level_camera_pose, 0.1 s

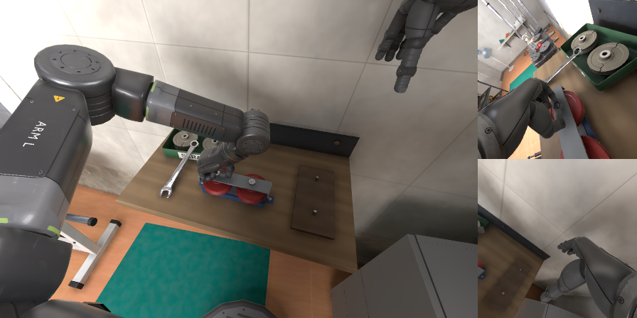R 247 151 342, 0 100 0, 24 0 97, 96, tips 15 -12 123, 21 106 124, 4 106 125, -13 107 122, -28 104 102. L -73 473 373, 0 100 0, 97 0 -25, 6, tips 17 -32 107, 18 -62 108, 6 -43 74, -10 -40 66, -21 -39 60. Base. Head 14 46. Camera 1415, -2 73 68, 100 2 0
R562538335500600500524500597096t500500500i500500500m500500500r500500500l500500500 L482618343500600500597500475006t500500500i500500500m500500500r500500500l500500500 B500500500 E500500

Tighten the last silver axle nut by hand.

L482618343500600500597500475001t501497497i502507497m500500497r500500498l500500498
